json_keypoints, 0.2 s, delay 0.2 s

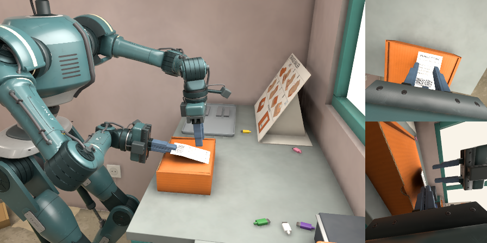R 414 -34 92, 99 8 -14, 14 2 99, 0. L 493 -13 122, 9 2 -100, 8 -100 -1, 36. Base. Camera 646 -848 519, -22 90 -37, 97 23 -1
{"right": {"points": [295.4, -44.3, 109.0, 412.3, -34.6, 81.9, 415.2, -34.3, 101.8]}, "left": {"points": [482.0, -16.0, 241.7, 495.2, -41.4, 121.8, 490.5, 14.6, 122.6]}, "base": [0.0, 0.0, 0.000]}

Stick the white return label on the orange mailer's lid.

{"right": {"points": [294.4, -43.9, 109.8, 408.1, -34.6, 71.3, 412.9, -34.1, 90.8]}, "left": {"points": [482.5, -26.1, 199.6, 496.0, -51.9, 79.9, 491.3, 4.1, 80.5]}, "base": [0.1, 0.0, 0.000]}
